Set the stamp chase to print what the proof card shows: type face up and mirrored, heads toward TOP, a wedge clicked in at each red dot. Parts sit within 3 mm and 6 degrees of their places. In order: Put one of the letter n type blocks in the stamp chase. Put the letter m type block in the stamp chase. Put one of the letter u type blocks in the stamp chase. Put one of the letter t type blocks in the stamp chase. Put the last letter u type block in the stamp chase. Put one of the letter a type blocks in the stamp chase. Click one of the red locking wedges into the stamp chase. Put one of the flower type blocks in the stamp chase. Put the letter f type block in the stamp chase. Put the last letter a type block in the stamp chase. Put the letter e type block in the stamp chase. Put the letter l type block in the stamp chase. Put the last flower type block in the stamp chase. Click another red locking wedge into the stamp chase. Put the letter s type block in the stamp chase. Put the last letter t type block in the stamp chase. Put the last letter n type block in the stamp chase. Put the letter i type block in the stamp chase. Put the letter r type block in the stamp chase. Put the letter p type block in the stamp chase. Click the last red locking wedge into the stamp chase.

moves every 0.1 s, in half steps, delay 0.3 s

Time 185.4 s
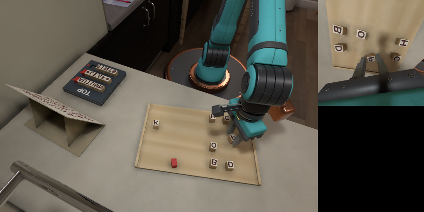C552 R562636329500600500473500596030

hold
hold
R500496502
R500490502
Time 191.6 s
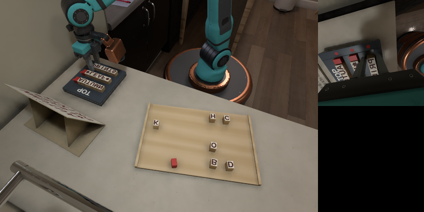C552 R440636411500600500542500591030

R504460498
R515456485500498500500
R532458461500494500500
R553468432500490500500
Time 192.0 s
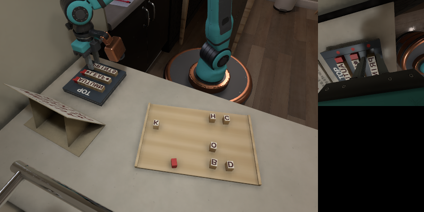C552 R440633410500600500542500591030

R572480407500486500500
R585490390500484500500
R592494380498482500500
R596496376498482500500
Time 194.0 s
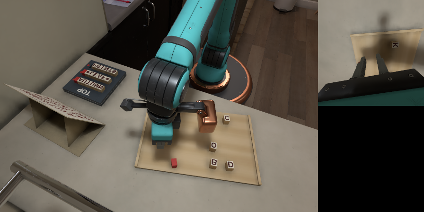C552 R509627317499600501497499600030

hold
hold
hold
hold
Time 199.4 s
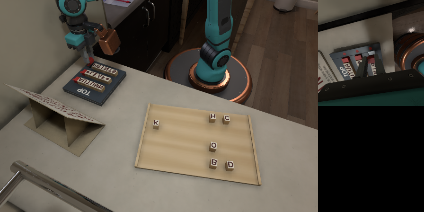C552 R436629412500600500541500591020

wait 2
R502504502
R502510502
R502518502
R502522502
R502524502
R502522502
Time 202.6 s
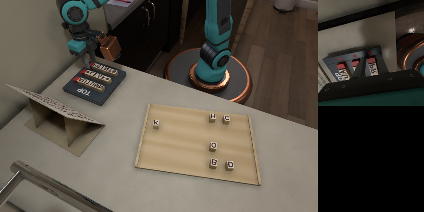C552 R436635413500600500541500591030

R502392466
R502374450500500500540
R503372442500500500540
R502392448500500500540
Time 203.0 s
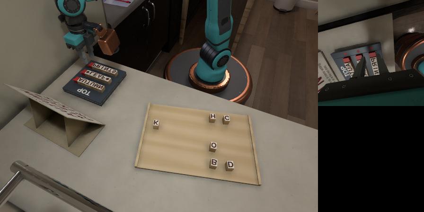C552 R436623410500600500541500591030

R504424464500500500540
R503456480500500500538
hold
hold
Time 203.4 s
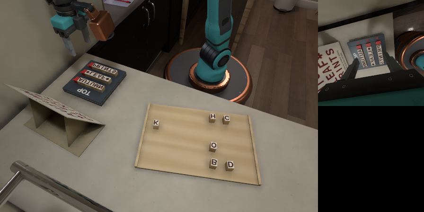C552 R436605401500600501541499591093

hold
hold
hold
hold
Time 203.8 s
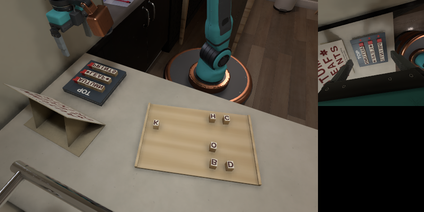C552 R436602400500600501541499591110

hold
hold
hold
hold
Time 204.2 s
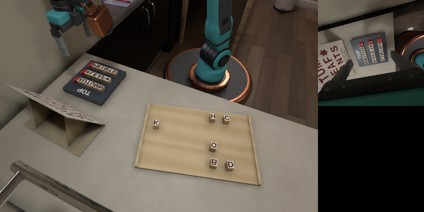C552 R436602400500600501541499591110

hold
hold
hold
hold
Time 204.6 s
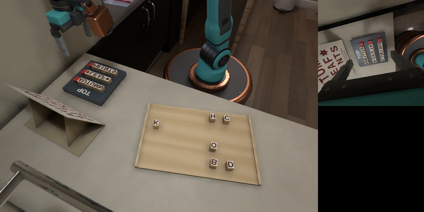C552 R436602400500600501541499591110

done
